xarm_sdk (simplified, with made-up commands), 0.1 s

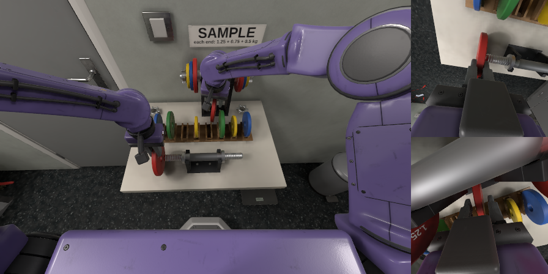R 593 -37 964, 30 -3 -95, -17 -99 -2, 38. L 364 166 969, 0 0 -100, 3 -100 0, 15. Base. Head 0 57. Camera 121 1 1439, 54 0 -84, 0 -100 0
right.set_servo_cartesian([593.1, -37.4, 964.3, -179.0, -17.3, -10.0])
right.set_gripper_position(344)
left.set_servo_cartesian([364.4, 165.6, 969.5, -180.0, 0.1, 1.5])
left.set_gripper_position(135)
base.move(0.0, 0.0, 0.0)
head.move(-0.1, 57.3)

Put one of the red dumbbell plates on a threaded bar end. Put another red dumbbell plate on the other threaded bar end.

right.set_servo_cartesian([592.3, -38.3, 965.1, -179.0, -17.3, -10.0])
right.set_gripper_position(0)
left.set_servo_cartesian([363.7, 165.2, 973.4, -179.9, 0.0, 1.6])
left.set_gripper_position(4)
